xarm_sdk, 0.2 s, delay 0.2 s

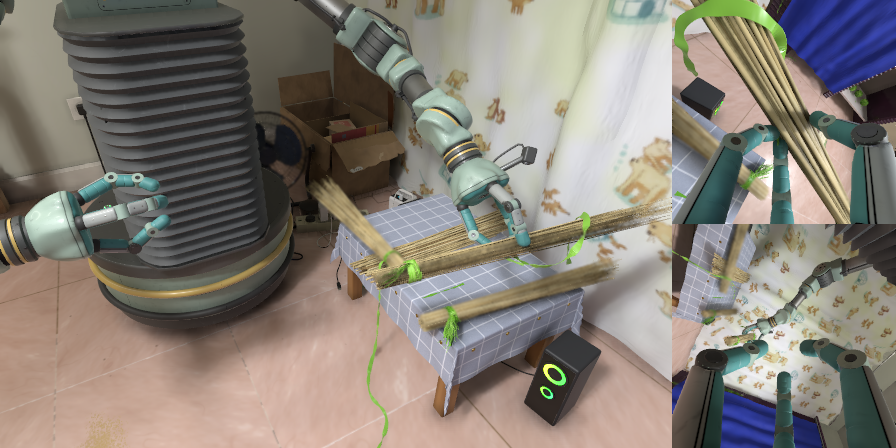R 491 -92 530, -5 100 0, 1 0 100, 42, tips 0 -29 147, 25 15 147, -25 14 147. L 717 387 431, 82 -2 -58, 55 -27 79, 28, tips 0 41 147, 8 -10 147, -8 -10 147. Camera 1063 -102 834, -74 38 -56, 47 88 -2
right.set_servo_cartesian([491.0, -92.5, 530.4, 90.0, -0.4, -177.1])
right.set_gripper_position(250)
right.move_thumb(0.0, -29.0, 146.7)
right.move_index(25.0, 14.6, 146.9)
right.move_middle(-24.8, 14.4, 146.8)
left.set_servo_cartesian([716.9, 387.4, 430.8, 126.3, -12.1, 79.8])
left.set_gripper_position(168)
left.move_thumb(0.0, 41.2, 146.7)
left.move_index(8.1, -9.6, 146.9)
left.move_middle(-7.9, -9.7, 147.0)

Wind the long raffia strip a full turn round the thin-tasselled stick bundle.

right.set_servo_cartesian([490.7, -92.7, 530.5, 90.0, -0.4, -177.1])
right.set_gripper_position(252)
right.move_thumb(0.0, -29.1, 146.9)
right.move_index(25.6, 15.1, 146.8)
right.move_middle(-24.9, 14.1, 146.8)
left.set_servo_cartesian([721.3, 384.8, 433.7, 127.1, -11.8, 80.5])
left.set_gripper_position(79)
left.move_thumb(0.0, 11.7, 136.4)
left.move_index(-5.3, 10.4, 134.6)
left.move_middle(6.8, 8.0, 135.1)
